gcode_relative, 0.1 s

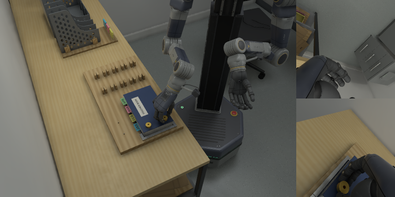R 479 -231 840, 0 0 -100, 77 -64 0, 17, tips 15 31 124, 24 64 125, 6 63 125, -10 41 57, -22 41 52. L 460 103 979, 94 34 2, -4 6 100, 30, tips 15 -24 124, 21 -69 126, 4 -69 125, -13 -70 122, -28 -72 109. Base. Camera 1238 -129 1843, -64 -15 -75, -18 98 -3

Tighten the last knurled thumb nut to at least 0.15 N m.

T1 G91 G1 X0.4 Y0.3 Z-0.3 A0.0 B-0.3 C-11.8 S2.7
T1 M100 (thumb) -0.4 -4.5 1.5
T1 M100 (index) 0.9 3.0 1.4
T1 M100 (middle) 0.1 2.8 1.3
T2 G91 G1 X0.0 Y0.0 Z0.0 A0.0 B0.0 C0.0 S29.9
